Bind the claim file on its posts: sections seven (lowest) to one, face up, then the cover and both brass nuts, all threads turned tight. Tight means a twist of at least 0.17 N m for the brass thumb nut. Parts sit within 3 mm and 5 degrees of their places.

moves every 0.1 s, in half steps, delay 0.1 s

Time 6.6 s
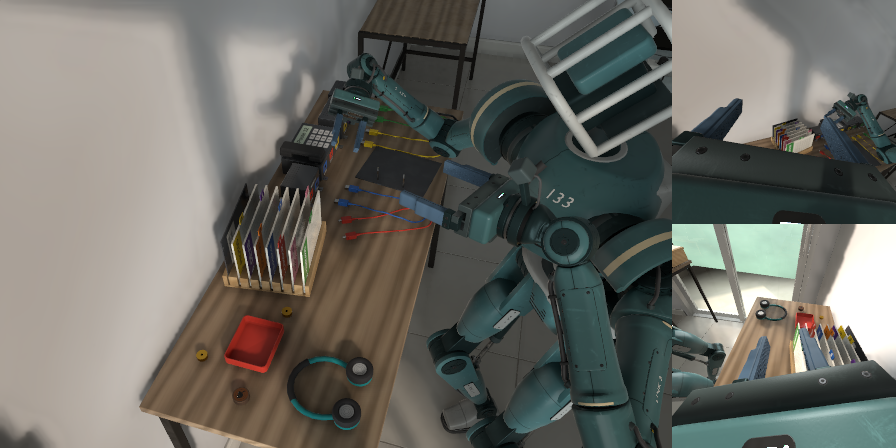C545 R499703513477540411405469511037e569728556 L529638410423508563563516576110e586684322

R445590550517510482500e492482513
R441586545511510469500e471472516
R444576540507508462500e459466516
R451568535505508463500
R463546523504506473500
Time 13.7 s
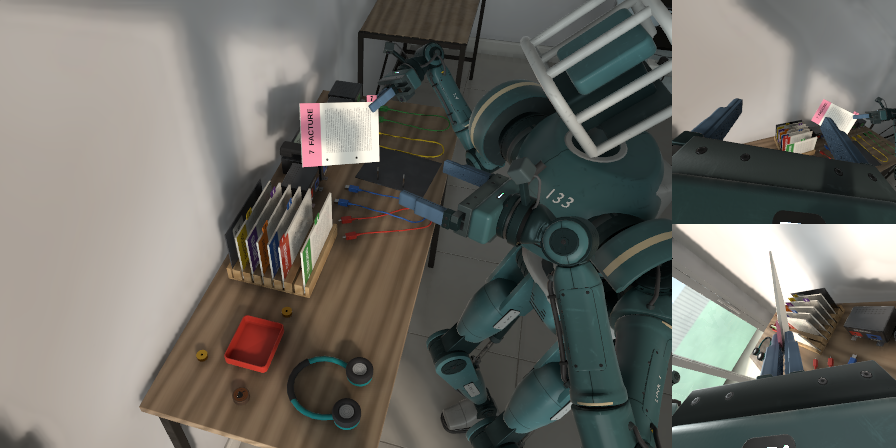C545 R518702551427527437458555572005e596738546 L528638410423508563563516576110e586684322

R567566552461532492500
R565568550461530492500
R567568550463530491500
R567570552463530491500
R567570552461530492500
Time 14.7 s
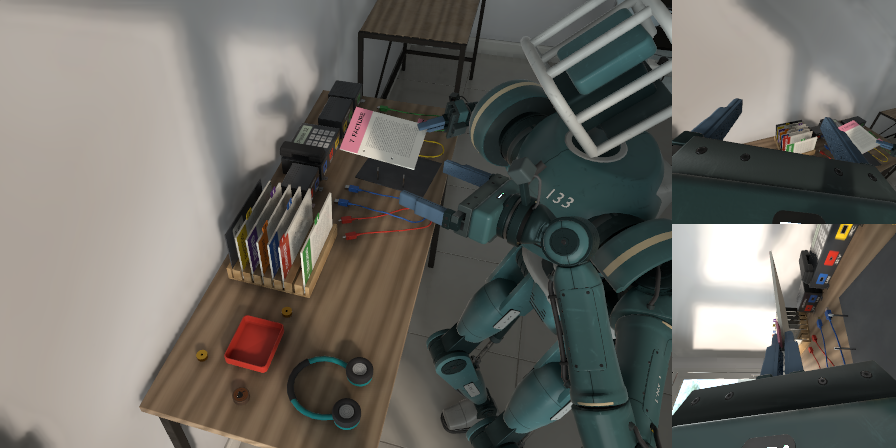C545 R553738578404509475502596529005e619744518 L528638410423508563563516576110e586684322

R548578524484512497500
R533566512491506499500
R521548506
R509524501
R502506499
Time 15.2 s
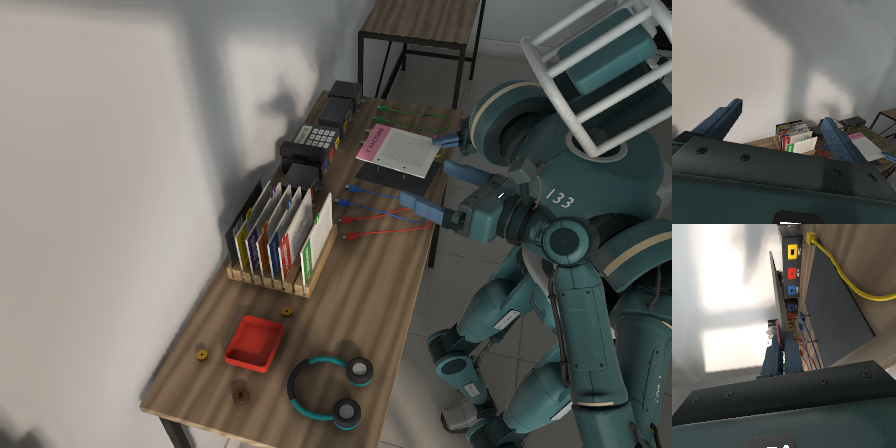C545 R565755584402510485508599515005e621743517 L528638410423508563563516576110e586684322

hold
hold
R497508497501500502500
R494516494503498501500
R494518494
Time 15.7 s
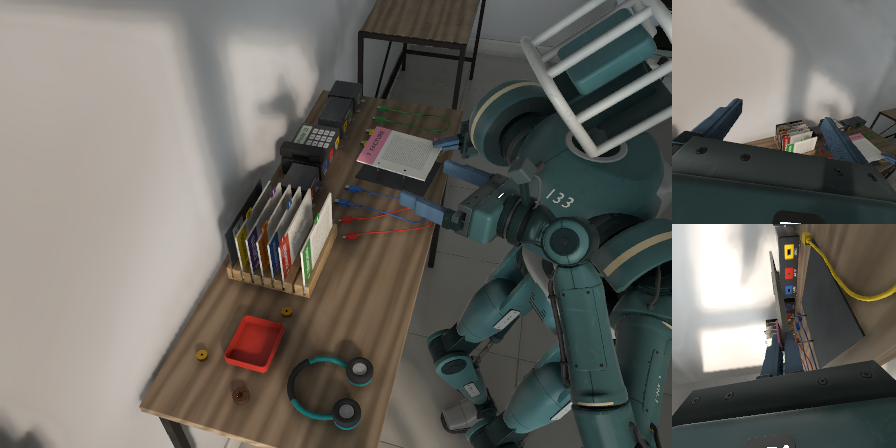C545 R565757584402510485508598516005e621743517 L528638410423508563563516576110e586684322

R497516499
R500516500
R500514500
R500508500
hold
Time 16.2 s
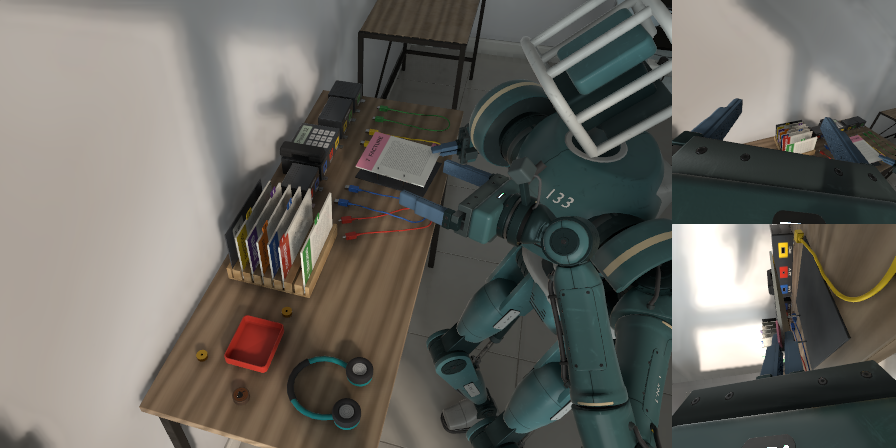C545 R564762583402510484507598516005e620744518 L528638410423508563563516576110e586684322

hold
R500500500500500500515
hold
hold
hold
hold
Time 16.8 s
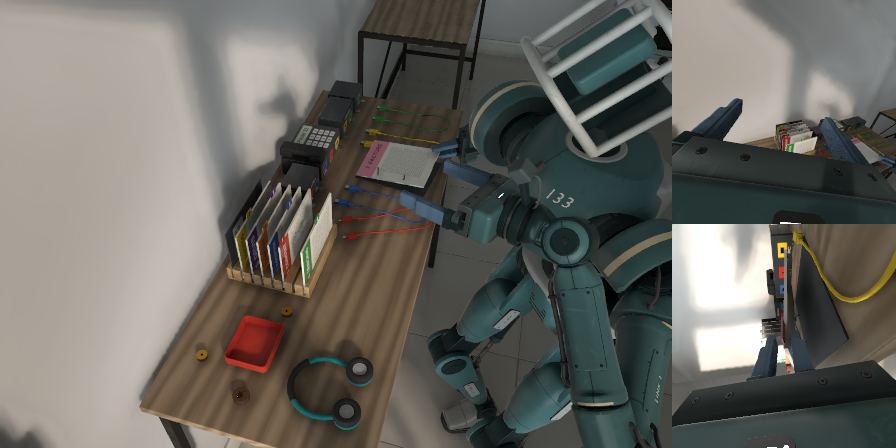C545 R564762583402510484508598516020e620744518 L528638410423508563563516576110e586684322

hold
R500504500498502494500
R503508501496502489500
R503512501493502479500
R503518503491502473500e513492500
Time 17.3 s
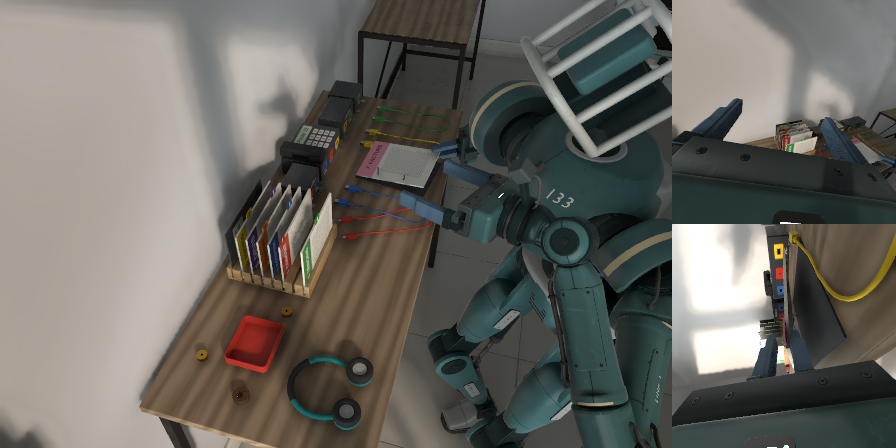C545 R564762583402514484511598515020e621743517 L528638410423508563563516576110e586684322

R505520503492502469500e515492499
R507522502491504467500
R509522501495504466500
R509522501500502466500
R511522501503500470500
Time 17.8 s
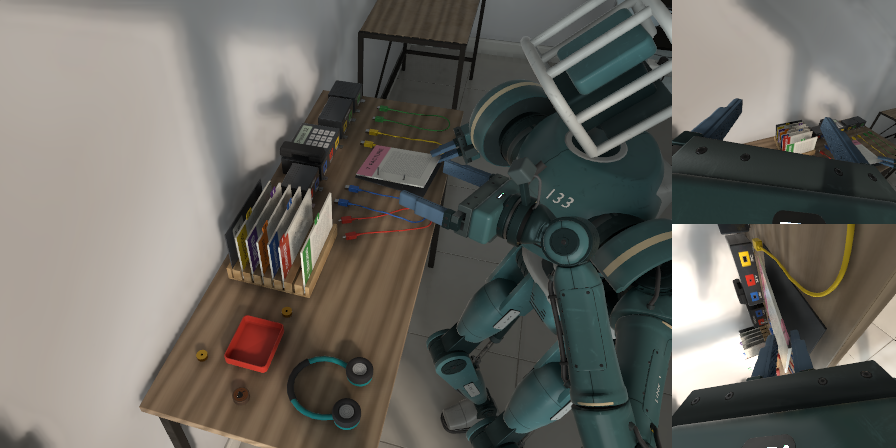C545 R566768584409539485538592508020e625741517 L528638410423508563563516576110e586684322

R513520502503500472500
R522514503502500480500
R529504505503500491500
R522486503503496501500
R501468497504490507500
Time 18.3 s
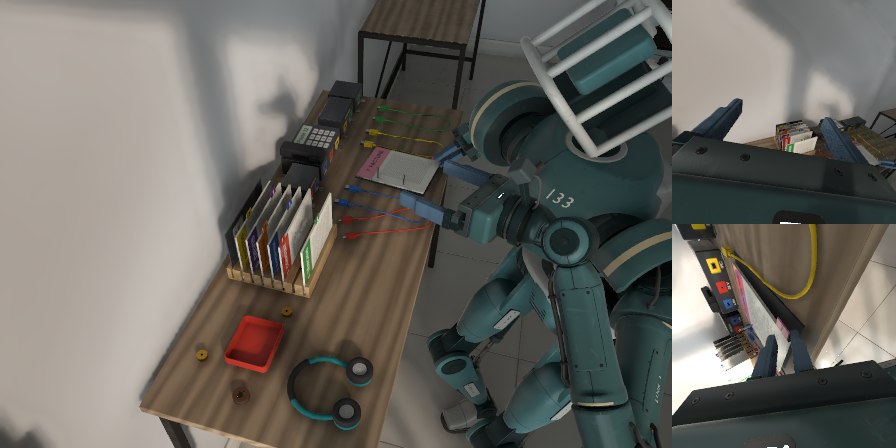C545 R571772584419557486556582510020e630738518 L528638410423508563563516576110e586684322

R463458489510478518500e483506514
R430456479514468525500e466516519
R409456473516462530500
R404454470518460534500
R404454470518460534500
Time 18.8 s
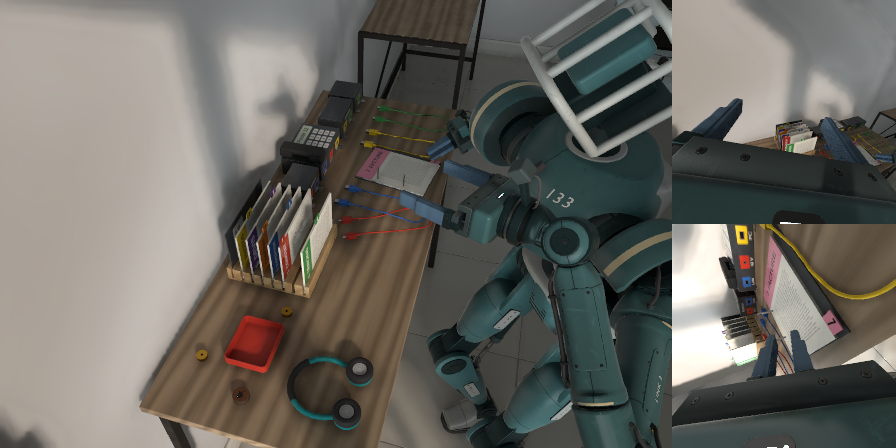C545 R560762581415545474538588528020e625739523 L528638410423508563563516576110e586684322

R405454468519460534500e440516536
R405454466521460533500e436514536
R407456465521460533500e434510536
R410460462523460530500e447498545
R411464460522460529500e453490549
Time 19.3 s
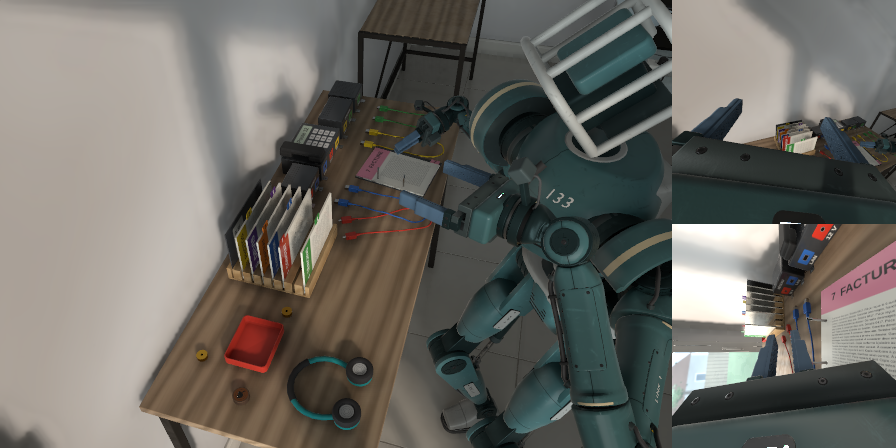C545 R535750572418526449496586550020e610743532 L528638410423508563563516576110e586684322

R412468457524460528500
R412472455526462527500
R413474453530462526500e438484541
R414476450532462525500e442474547
R418480449533462523500
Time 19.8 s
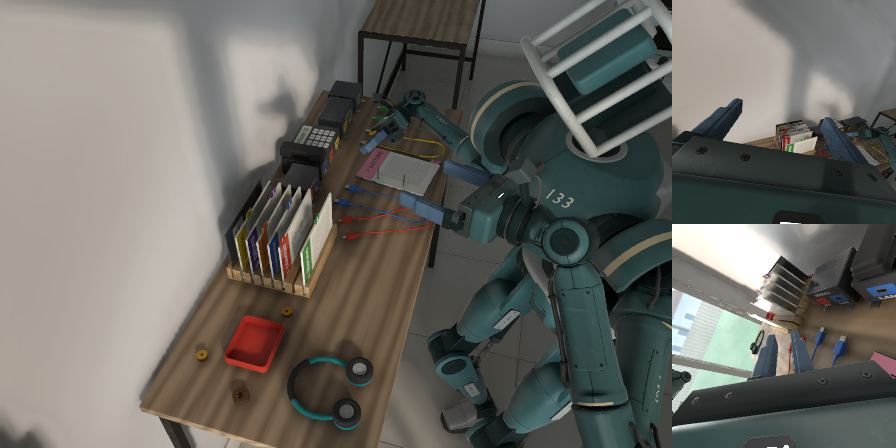C545 R512742561435522427457568559020e595740544 L528638410423508563563516576110e586684322

R417482447533464523500
R417486445535464522500
R419488445537464522500
R419490445537464522500
R419488446537466522500e413464512
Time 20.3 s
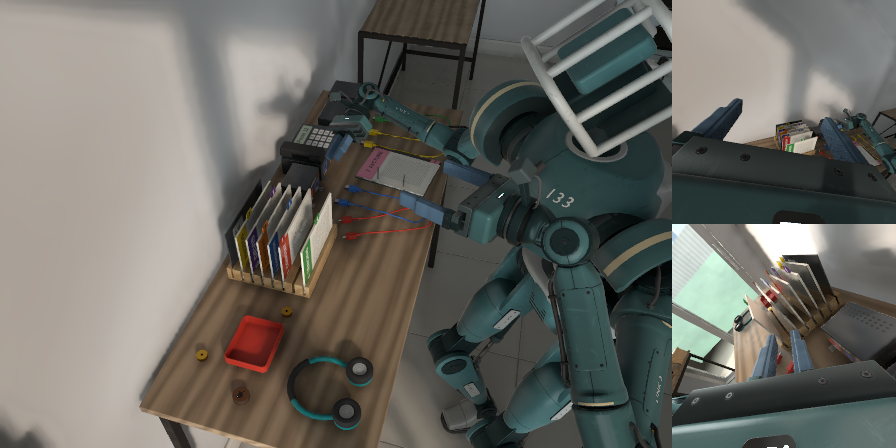C545 R490738547456535417425537555020e576732553 L528638410423508563563516576110e586684322

R419490446537466522500e411462504
R422490448534468520500e411460498
R426494455531472517500
R431496464523478513500
R444500478515486508500
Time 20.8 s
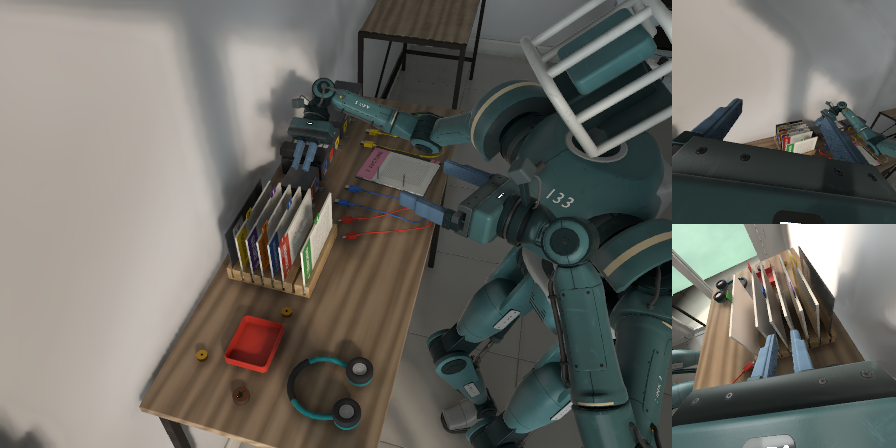C545 R470736534473554420407508536020e554722554 L528638410423508563563516576110e586684322

R458504488506494504500
R473504496
R487504498
hold
hold
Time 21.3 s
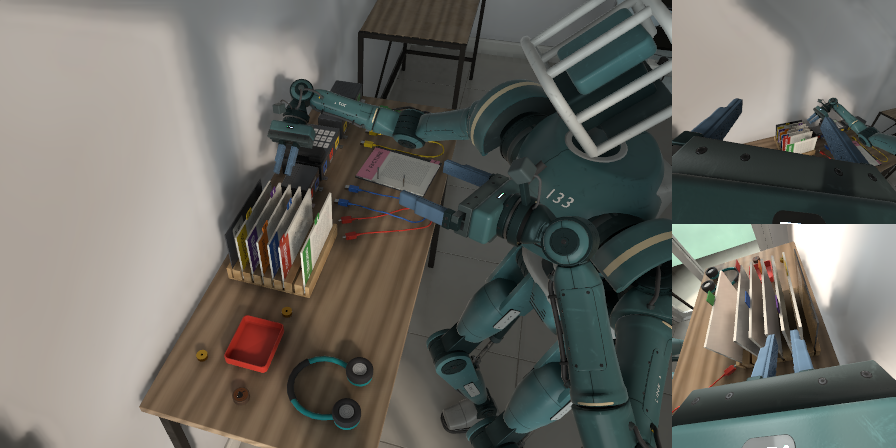C545 R460736531476558422405502530020e544717551 L528638410423508563563516576110e586684322

hold
R496506489500502500495
R490512476501502502500
R488522462
R486528458
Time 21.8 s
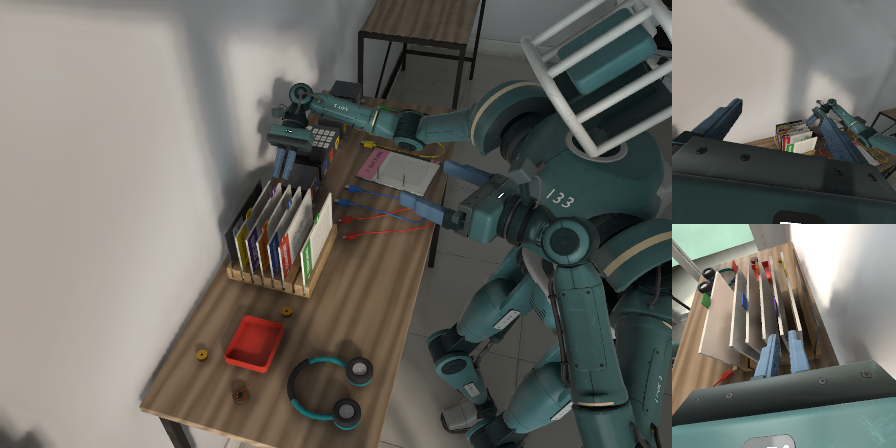C545 R459738528475558423405501531015e544718550 L528638410423508563563516576110e586684322

R488528464
R491522471
R495512485
R498504494
hold
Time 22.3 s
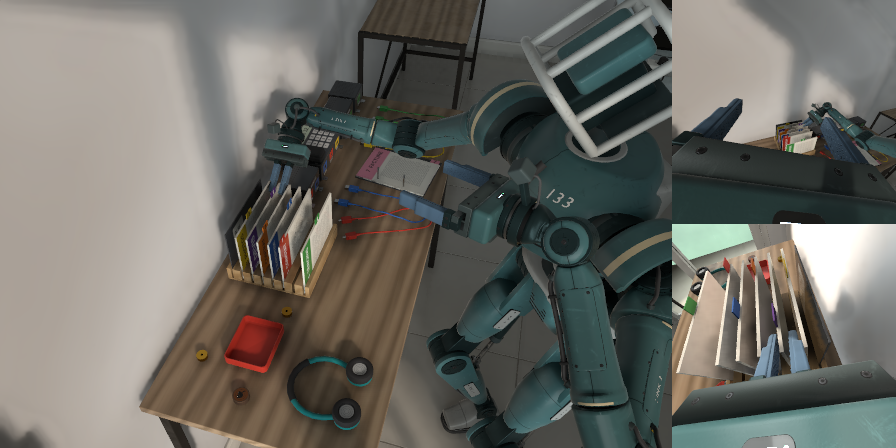C545 R457743520475558423405501531015e543721546 L528638410423508563563516576110e586684322

hold
R500500500500500500485
hold
hold
hold
R498500501
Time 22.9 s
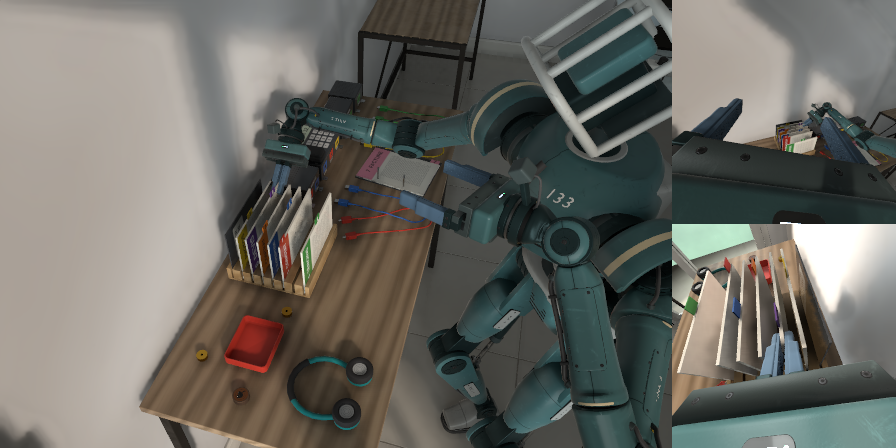C545 R457743520476558422405501531005e543721546 L529638410423508563563516576110e586684322

hold
hold
hold
hold
hold
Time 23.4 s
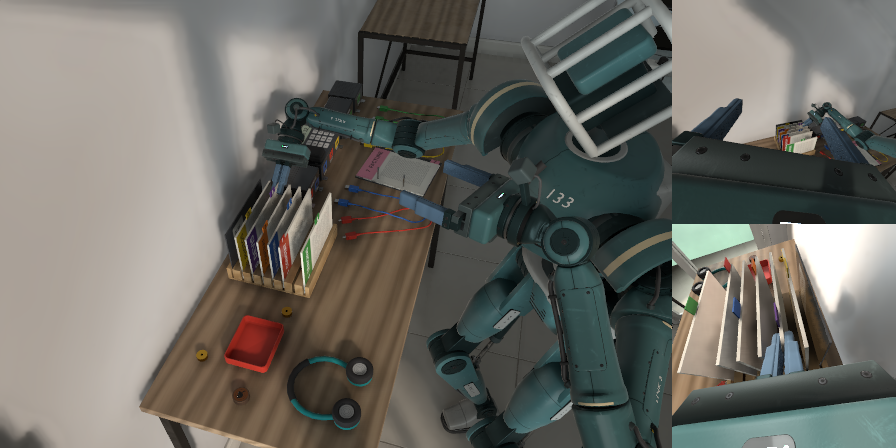C545 R457743520476558422405501531005e543721546 L529638410423508563563516576110e586684322

hold
hold
R498498501
R498482501
R498460501e496494501
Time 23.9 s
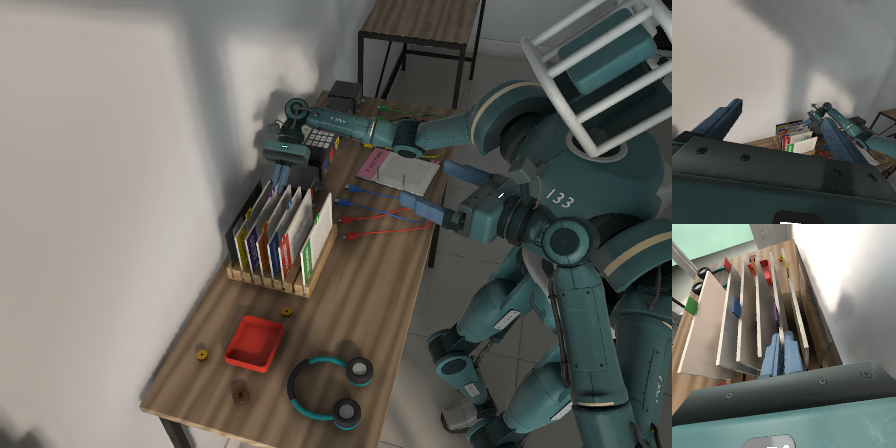C545 R457743520476558422405502531005e543721546 L528638410423508563563516576110e586684322

R497432497e490488503
R497412490e487482504
R495396485
R494390481
R493390479
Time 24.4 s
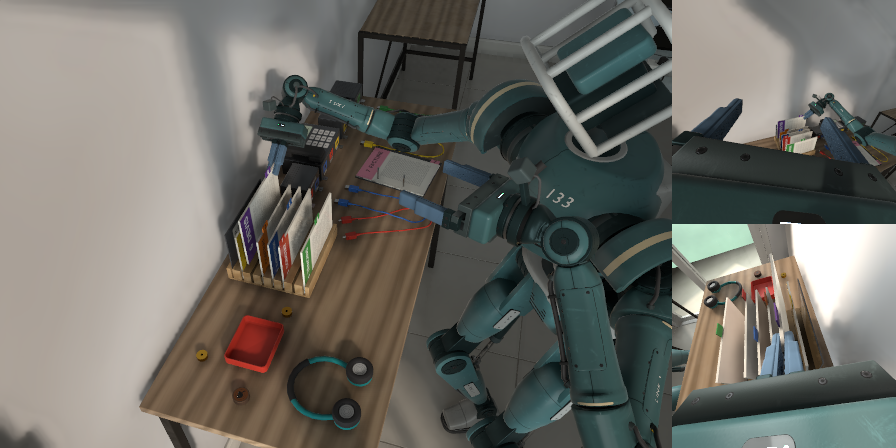C545 R456723518475559423405501531005e540716547 L528638410423508563563516576110e586684322

R493390479
R494390477
R498392480496500499500
R513414494487508498500e498476513
R533442510478516497500
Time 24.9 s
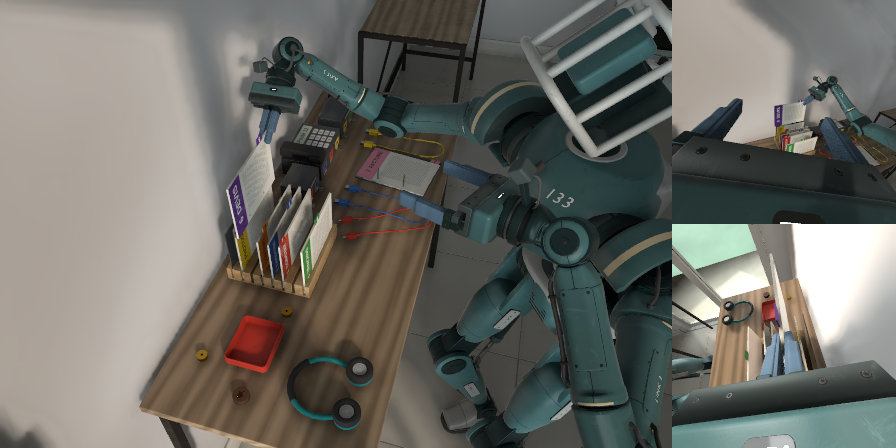C545 R454695513475558422405502531005e531705547 L528638410423508563563516576110e586684322

R555472526467524494500
R567492537460530492500
R575506543457532491500e595590513
R579510548457532491500e593596488
R583516553456532489500e592596472
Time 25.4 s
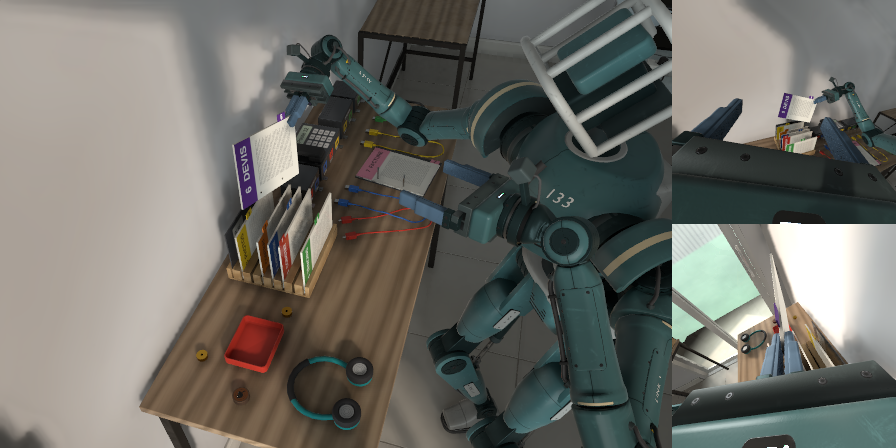C545 R470690521457534416416520551005e547717554 L528638410423508563563516576110e586684322

R586524556456534489500
R586530558458534488500
R586534558460532488500
R584540557464528487500
R583544555466528486500
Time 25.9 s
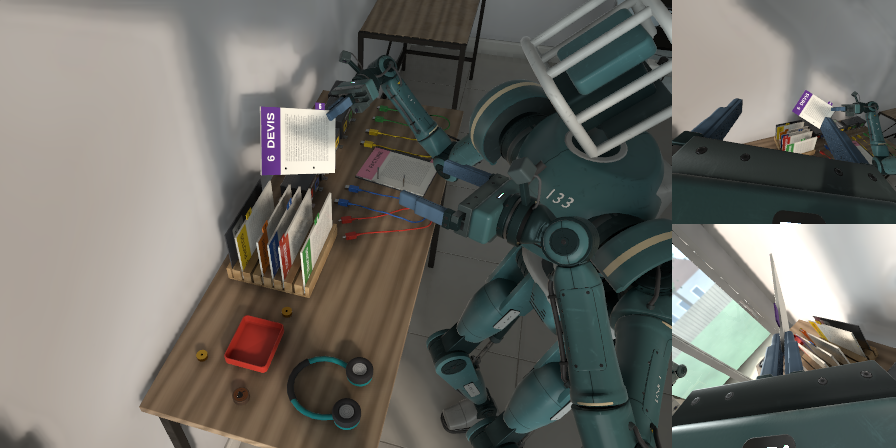C545 R492697535435510425437548561005e572738544 L528638410423508563563516576110e586685322

R581546555466528486500e575538440
R581550555468526485500e570530439
R581554555470524487500e568522444
R581556555472524486500e567516448
R581558555472524486500e562510452
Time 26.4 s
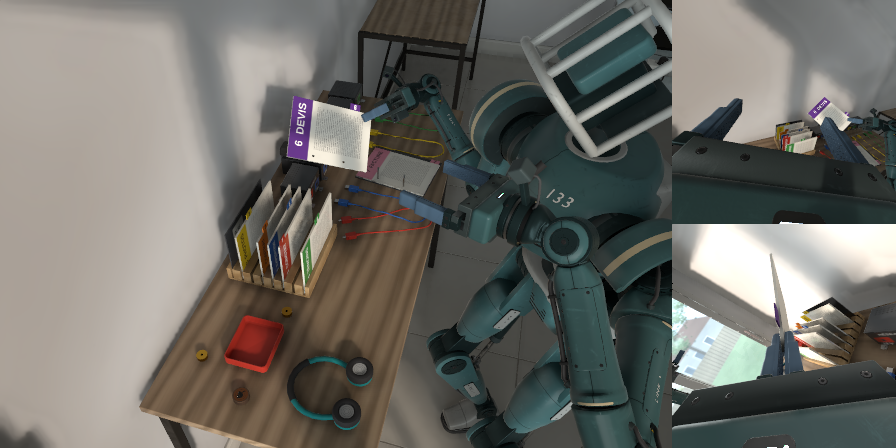C545 R513709550419500441459571557005e592747530 L528638410423508563563516576110e586684322

R581558554472524486500e559504455
R579560554474522485500e555500461
R579560554474522483500e551496469
R579560554474522485500
R581560554474522485500
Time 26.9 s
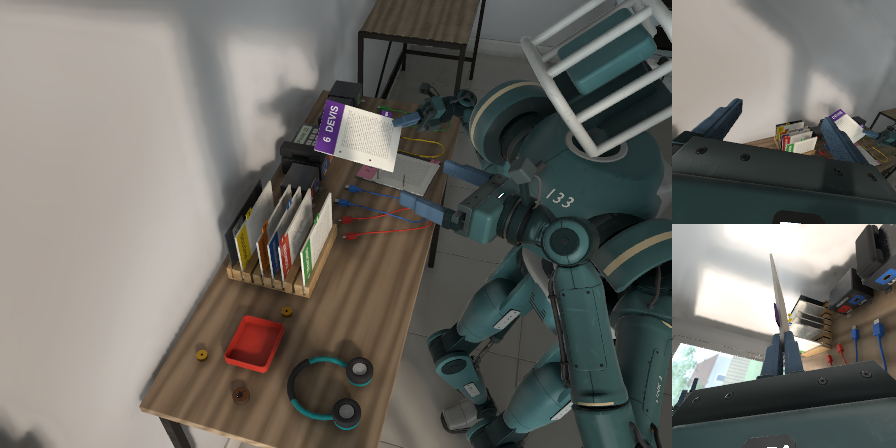C545 R534723564409501459481588544005e607748520 L528638410423508563563516576110e586684322

R580560552474522485500
R579560554474522485500
R578562552476522485500e532490494
R576564551477520487500e525490498
R564574540482518489500e516492499
